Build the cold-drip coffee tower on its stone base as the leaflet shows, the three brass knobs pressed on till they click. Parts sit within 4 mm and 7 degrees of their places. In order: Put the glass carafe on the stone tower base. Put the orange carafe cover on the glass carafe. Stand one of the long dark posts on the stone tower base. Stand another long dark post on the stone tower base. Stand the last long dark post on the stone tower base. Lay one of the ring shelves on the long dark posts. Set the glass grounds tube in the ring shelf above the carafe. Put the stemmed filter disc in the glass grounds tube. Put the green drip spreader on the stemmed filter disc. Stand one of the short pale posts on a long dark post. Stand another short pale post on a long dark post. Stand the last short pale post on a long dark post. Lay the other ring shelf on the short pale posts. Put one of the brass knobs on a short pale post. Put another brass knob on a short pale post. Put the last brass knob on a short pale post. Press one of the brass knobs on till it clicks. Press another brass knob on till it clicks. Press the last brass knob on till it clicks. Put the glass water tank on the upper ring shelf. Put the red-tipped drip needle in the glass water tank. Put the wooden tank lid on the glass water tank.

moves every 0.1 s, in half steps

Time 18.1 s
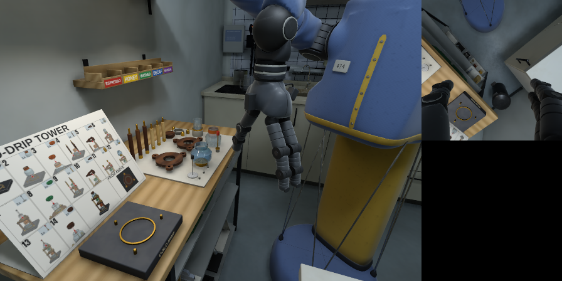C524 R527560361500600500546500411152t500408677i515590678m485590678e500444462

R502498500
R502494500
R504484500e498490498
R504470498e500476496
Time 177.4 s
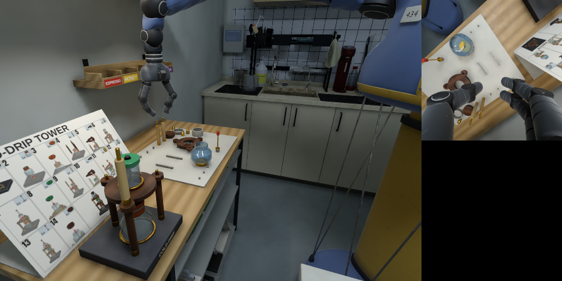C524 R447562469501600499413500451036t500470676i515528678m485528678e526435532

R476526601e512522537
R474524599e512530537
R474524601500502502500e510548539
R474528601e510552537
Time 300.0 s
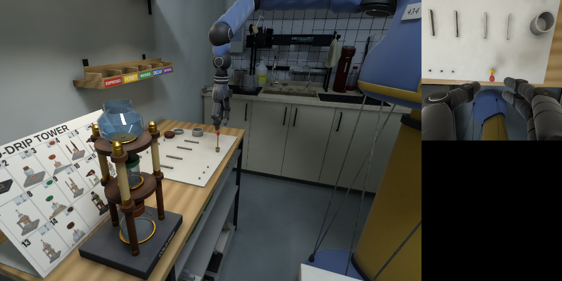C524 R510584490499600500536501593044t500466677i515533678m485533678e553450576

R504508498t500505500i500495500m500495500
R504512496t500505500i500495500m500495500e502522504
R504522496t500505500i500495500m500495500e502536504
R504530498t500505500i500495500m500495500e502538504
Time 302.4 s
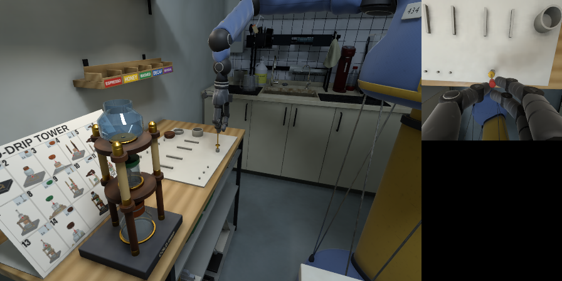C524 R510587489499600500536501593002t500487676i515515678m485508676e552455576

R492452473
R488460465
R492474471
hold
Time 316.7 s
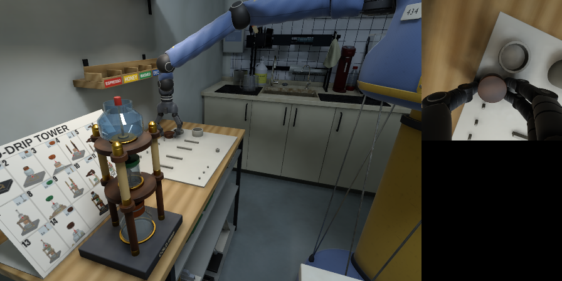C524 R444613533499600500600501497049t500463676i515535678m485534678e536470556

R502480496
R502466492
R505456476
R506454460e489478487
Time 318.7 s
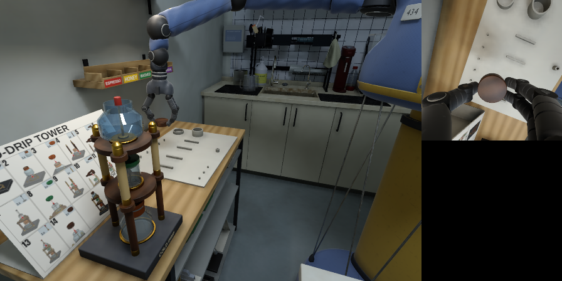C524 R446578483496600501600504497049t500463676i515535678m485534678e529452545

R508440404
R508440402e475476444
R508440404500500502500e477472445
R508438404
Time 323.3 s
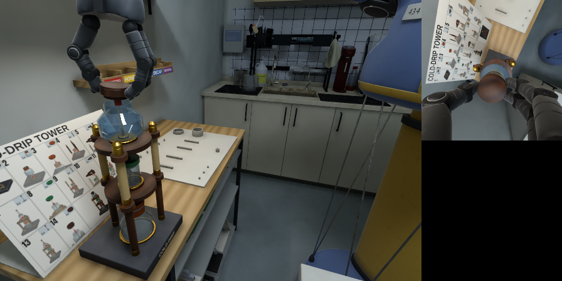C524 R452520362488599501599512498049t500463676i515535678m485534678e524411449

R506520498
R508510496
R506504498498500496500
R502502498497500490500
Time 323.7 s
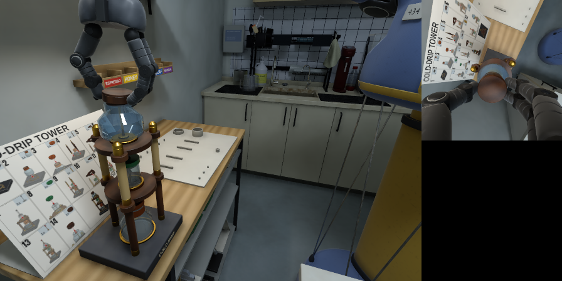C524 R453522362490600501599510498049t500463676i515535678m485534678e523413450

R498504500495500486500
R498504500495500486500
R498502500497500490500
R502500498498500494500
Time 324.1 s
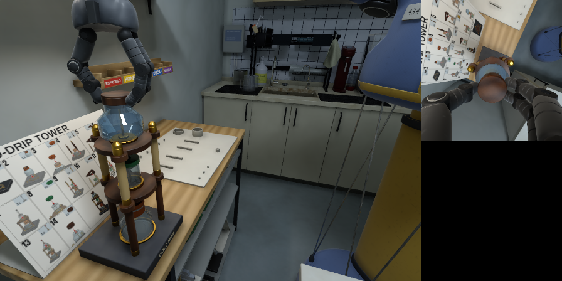C524 R452523362499600498600501498049t500463676i515535678m485534678e522416448

hold
hold
hold
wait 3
R502500500
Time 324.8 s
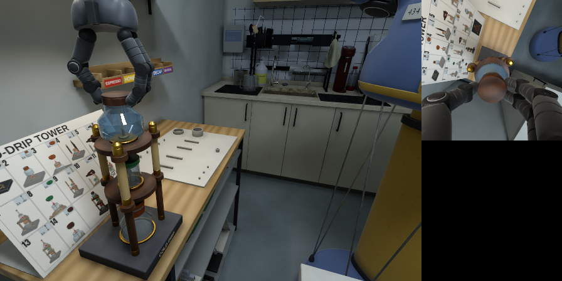C524 R452523362500600497600500497049t500463676i515535678m485534678e522417448

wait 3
Rt500510498i500492498m500492498
Rt500499500i500499500m500499500
Rt500499500i500501500m500501500
Rt500498500i500503500m500503500
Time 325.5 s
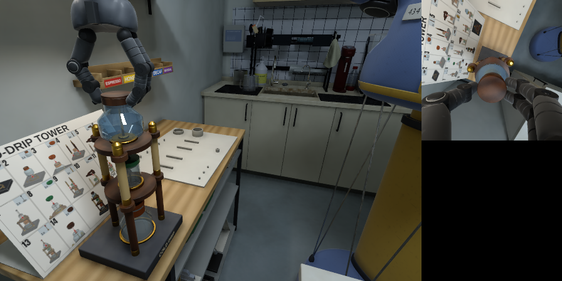C524 R452523362500600497600500497052t500461676i515536678m485535678e522417448

Rt500497500i500504500m500504500
Rt500492500i500508500m500510500
Rt500486500i500513500m500514500
Rt500489500i500511500
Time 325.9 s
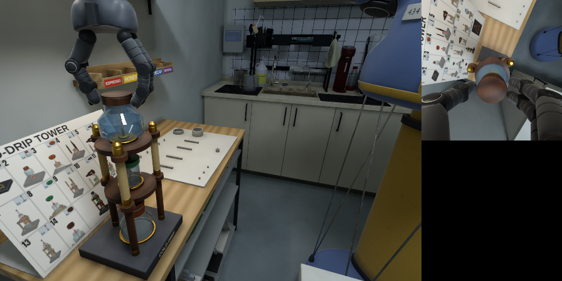C524 R452524362500600497600500497073t500451676i515546678m485546678e522417448

Rt500494500
hold
R504492498
R504486498
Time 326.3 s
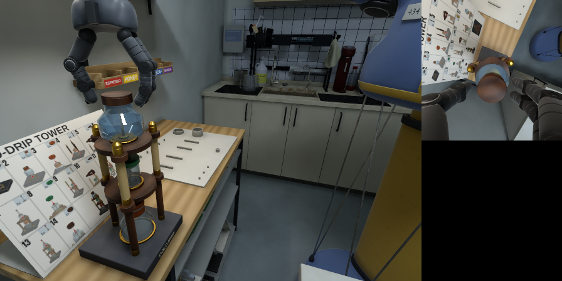C524 R452523362500600497600500497080t500448676i515550678m485550678e522417448

R510468497
R523444491e513470491
R547436483e520450493
R578450472e524442497
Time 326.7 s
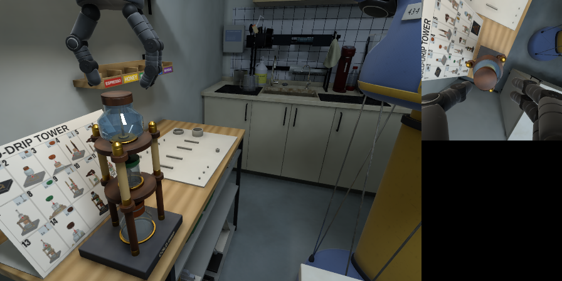C524 R458513360499600497600501497080t500448676i515551678m485550678e524409449

R600466464
R606470462
R604476462
R600480464
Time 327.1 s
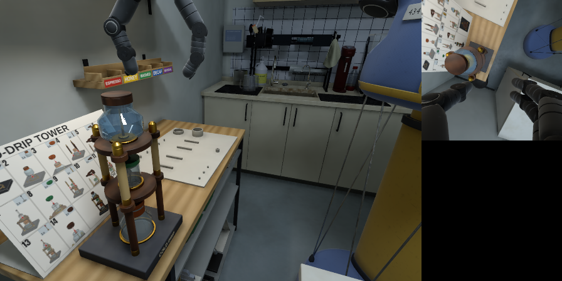C524 R479508352499600497600501498080t500448676i515551678m485550678e527400451

R596486466
R590492467e509486488
R576496472e517474481
R555498479e517474483
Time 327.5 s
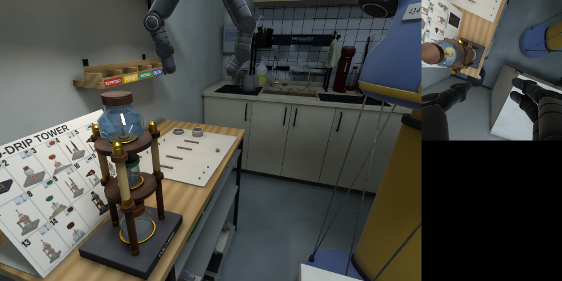C524 R496506346499600498600501497080t500448676i515551678m485550678e530396450

R533498488
R514498495
R504498498
hold
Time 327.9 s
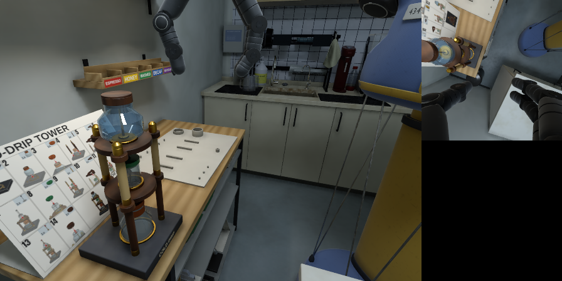C524 R498507345500600497600500497080t500448676i515551678m485550678e531394449

hold
hold
hold
hold
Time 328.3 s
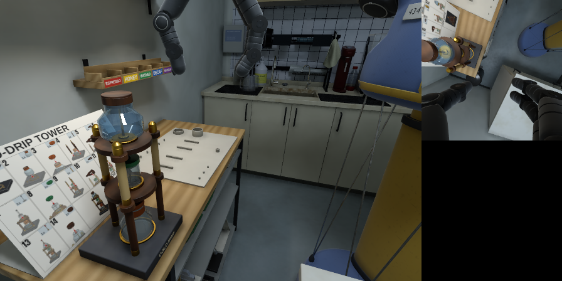C524 R499506345500600497600500498080t500448676i515551678m485550678e531394449

hold
R502496498
hold
R504498496
hold
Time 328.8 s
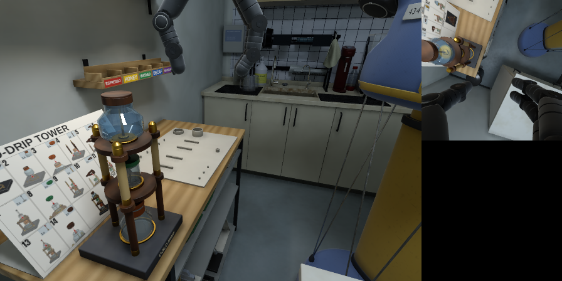C524 R498506345500600497600500498080t500448676i515551678m485550678e531394449

R504498498
hold
hold
hold
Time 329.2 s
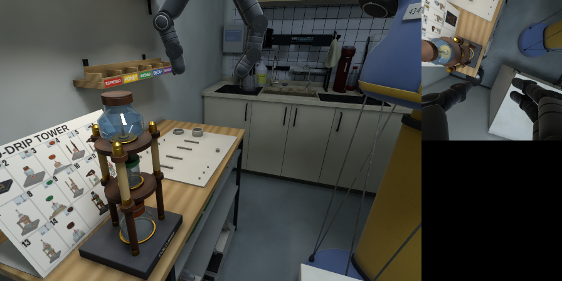C524 R499506345500600497600500498080t500448676i515551678m485550678e531394449

hold
hold
hold
hold
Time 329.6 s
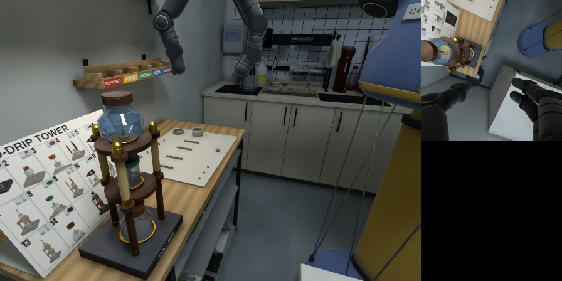C524 R499506345500600497600500498080t500448676i515551678m485550678e531394449

done
